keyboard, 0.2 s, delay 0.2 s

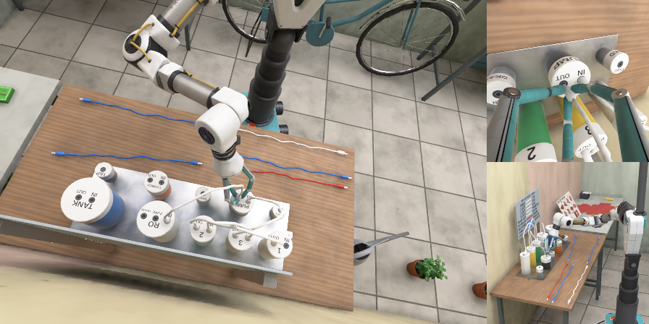R 82 779 205, 26 91 -32, 63 -41 -66, 9, tips 0 -10 198, 10 6 199, -9 6 199. Base. Camera 909, 12 92 38, 99 -13 0

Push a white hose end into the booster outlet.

> f2 x2
